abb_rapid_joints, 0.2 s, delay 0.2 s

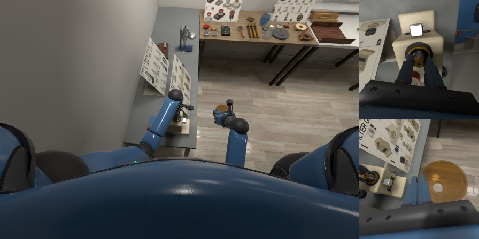R joints 9 -20 130 19 -69 155, 451 -209 310, 68 19 -71, 27 -96 0, 4. L joints -26 14 87 0 -101 94, 480 24 208, 0 0 -100, -93 36 0, 27. Torso joints 845. Base. Camera 91 0 988, 42 0 -91, 1 -100 0
T_ROB_R: MoveAbsJ [9.4,-20.1,129.8,18.9,-68.6,154.7], vmax, fine, tool0;
T_ROB_R: g_MoveTo 4.1;
T_ROB_L: MoveAbsJ [-25.7,14.1,87.1,-0.1,-101.2,94.4], vmax, fine, tool0;
T_ROB_L: g_MoveTo 26.6;
Set_torso [845.0];
Set_base [0.0,0.0,0.0];

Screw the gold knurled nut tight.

T_ROB_R: g_MoveTo 4.0;
T_ROB_L: MoveAbsJ [-25.6,14.2,86.9,-0.1,-101.2,142.4], vmax, fine, tool0;
